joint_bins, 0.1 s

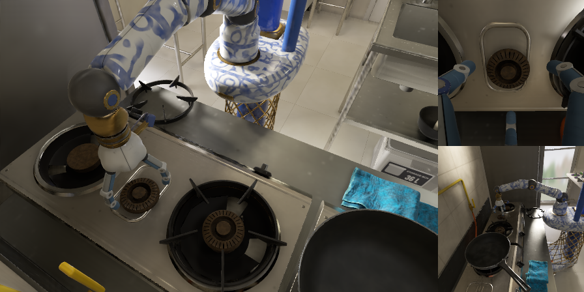R joints -8 57 -11 45 10 78 -60, 686 46 196, 1 1 -100, 50 87 1, 117, tips 0 -66 147, 58 33 147, -58 33 147. Torso joints 578. Base. Camera 875 367 717, -55 -30 -78, -48 88 0

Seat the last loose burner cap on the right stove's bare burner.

128 127 128 129 128 127 128 210 128 128 128 128 128 128 128 128 128 128 128 126 128
